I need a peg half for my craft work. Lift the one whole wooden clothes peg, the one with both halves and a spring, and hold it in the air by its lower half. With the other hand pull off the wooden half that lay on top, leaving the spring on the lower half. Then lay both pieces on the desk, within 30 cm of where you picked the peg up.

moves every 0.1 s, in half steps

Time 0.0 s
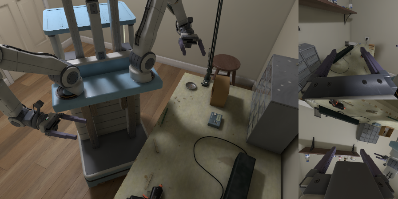C544 R437661375598507482517514598080e374583386 L554624454506507400400493493080e515562486

R500500500500500500480
R504502502498494504500
R507504503496484509500
R512508503493474515500
R515508505492466518500
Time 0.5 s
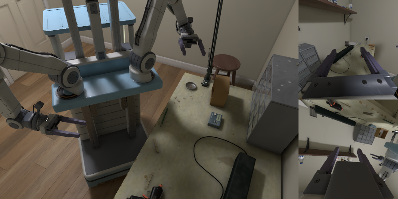C544 R438662375599511491507517598060e377582386 L554624454506507400400493493080e515562486

R520510505492460523500
R522512505491458525500
R522512505490456526500
R522512505490456526500
R524512504490456526500
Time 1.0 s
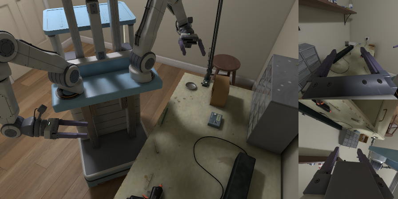C544 R442664377594528518476521595060e388577386 L554624454506507400400493493080e515562486

R524514504491458529500
R527514503491458529500
R527514503491458529500
R529514504490458528500
R529514504489458530500
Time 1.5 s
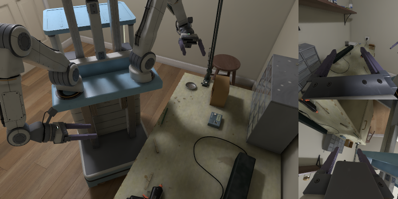C544 R447667377578547541446520582060e401574387 L554624453506507400400493493080e515562486

R531514503489460530500
R532516501488460532500
R534516502488462532500
R534518502485462533500
R536518503483464532500
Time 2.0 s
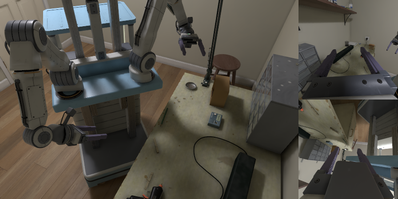C544 R453670378556564553424512564060e413572390 L554624454506507400400493493080e515562486

R537518501483464532500
R541518501481464533500
R541518501479466532500
R545520503476466533500
R545520503474468532500
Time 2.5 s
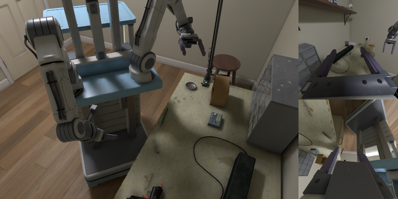C544 R461674379526580554410501543060e425572393 L554624454506507400400493493080e515562486

R547522503474468532500
R549524502471470531500
R551524503469472530500
R553524504465472528500
R554524507464474526500
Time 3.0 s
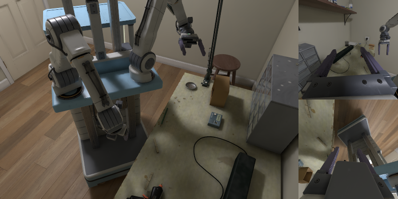C544 R472679379495593536404486523060e437573399 L554624453506507400400493493080e515562486

R556526508463474523500
R557528510462474522500
R558528513459474519500
R559530515458476516500
R561530516455476513500
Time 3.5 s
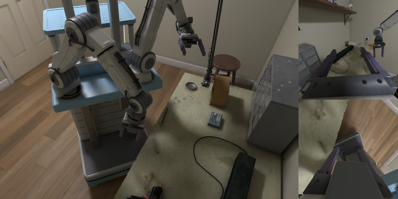C544 R483684382478597508403477511060e449575407 L554624454506507400400493493080e515562486

R561532521457476509500
R562532523454474504500
R562534528456474500500
R560536532456472496500
R561538536458472492500
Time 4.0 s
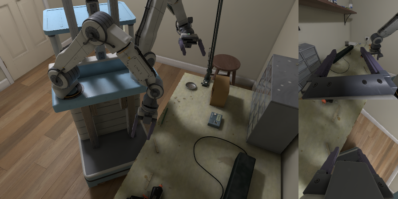C544 R493690386477595477403477502060e459578418 L554624454506507400400493493080e515562486

R561542540458470486500
R561544545463470479500
R559548549470470473500
R551546547478474470500
R545544542487478470500
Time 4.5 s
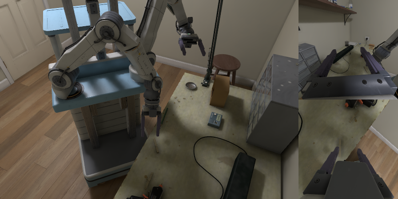C544 R506700396499587451401491486060e466582430 L554624454506507400400493493080e515562486

R534540537495484476500
R527540532501488483500
R518532523
R511520514
hold
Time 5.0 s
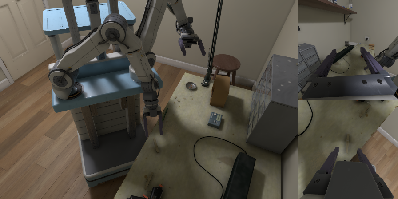C544 R510706401510587451402500479060e470586433 L554624454506507400400493493080e515562486

hold
hold
R500502500500500500483
R503514497
R504528495498500499482
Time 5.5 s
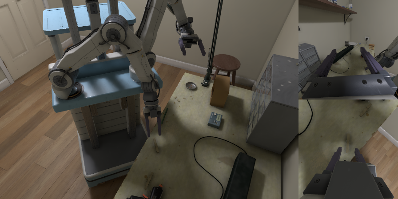C544 R510708401510587451402500479029e470586433 L554624454506507400400493493080e515562486

R505538494
R505540494
R502536495
R502530495
hold
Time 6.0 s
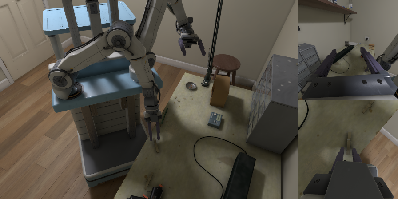C544 R511715400511586451402500479026e475592433 L554624454506507400400493493080e515562486

hold
R500502500
hold
hold
R500500500500500500474
hold
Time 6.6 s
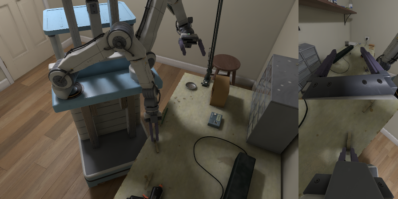C544 R511715400511586451402500479009e475593433 L554624454506507400400493493080e515562486

hold
hold
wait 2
R501490498502504501500 L496508489502504496460
R502478496501506503500 L492516479501508494500
R504470495505512504500 L489526466502512490500
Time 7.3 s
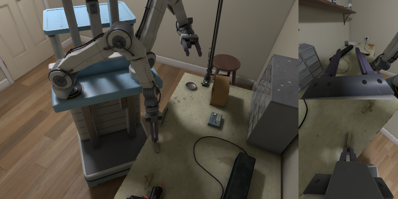C544 R511714399510587451402500481009e475592432 L554625452505507400400495495040e516562486

R505468494507518508500 L487530461503514488500
R506468492515524511500 L486536454505516485500
R508466488522528510500 L484540449505516485500
R510464487530530507500 L483544444504518482500
R511462485536530503500 L482548442504520482500
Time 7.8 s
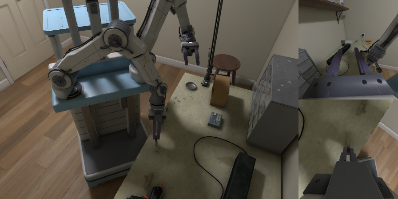C544 R512708398499590457400496494009e472589428 L551631444496510401400503504040e521564485

R514462484542528499500 L482550442505520480500
R514464484544526496500 L481550439505520480500
R516464483545524492500 L481550439505520480500
R516466483547522488500 L481550439506520483500
R516468483546520486500 L483550440506520483500
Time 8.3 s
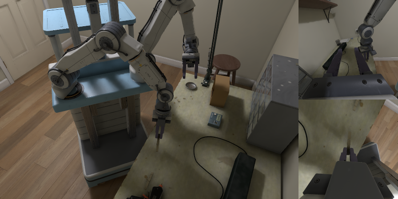C544 R515701394494599488401496513009e468587418 L548642431483514402403517519040e529566482

R514468482546518481500 L483550440506520483500
R515468481545516478500 L483550440505520480500
R515468481544516476500 L481550439505520480500
R515468481541514472500 L481550439505520480500
R515470481540514470500 L481550439505520480500
